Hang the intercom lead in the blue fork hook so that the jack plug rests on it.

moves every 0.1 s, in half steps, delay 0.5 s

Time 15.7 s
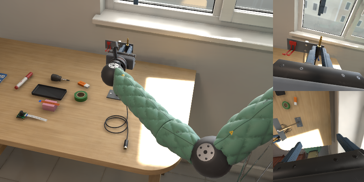C538 R511654621501600500516500599110e568519539 L501683562524502597597501476019e564677408

R503498502 L493498464500500500538
L499498487
hold
L502496501
L502496501
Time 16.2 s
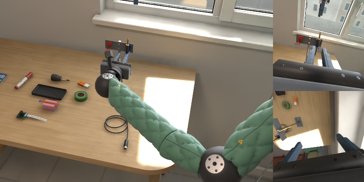C538 R511654621501600500516500599110e568519540 L496683544524502597597501476032e568675396

hold
hold
hold
hold
hold
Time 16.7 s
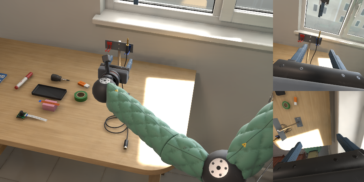C538 R511654621501600500516500599110e568519540 L495683539524502597597501476070e569674393

hold
hold
R503498502
hold
hold
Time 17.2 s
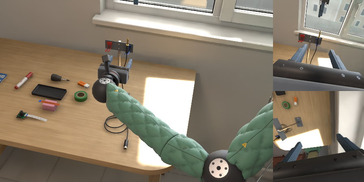C538 R511654621501600500516500599110e568519540 L495683539524502597597501476070e569674393

L503498502
hold
hold
hold
hold
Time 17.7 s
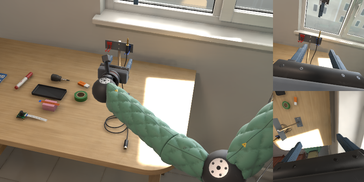C538 R511654621501600500516500599110e568519540 L495683539524502597597501476070e568674393

done
